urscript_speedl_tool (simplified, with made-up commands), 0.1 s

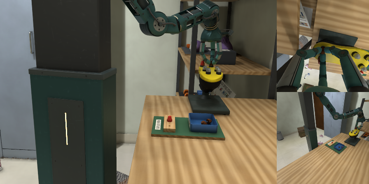R 337 194 1326, 9 100 5, -37 8 -93, 9, tips 0 -13 152, 11 6 152, -11 6 151. Base. Camera 1207, 0 25 97, 100 -1 0

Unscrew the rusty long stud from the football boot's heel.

speedl(in_tool([0.007, -0.001, -0.007, -0.01, -0.02, -2.05]), a=5)
rq_move(255)
set_thumb([0.000, 0.000, 0.000])
set_index([0.000, 0.000, 0.000])
set_middle([0.000, 0.000, 0.000])
set_base([0.000, 0.000, 0.00])
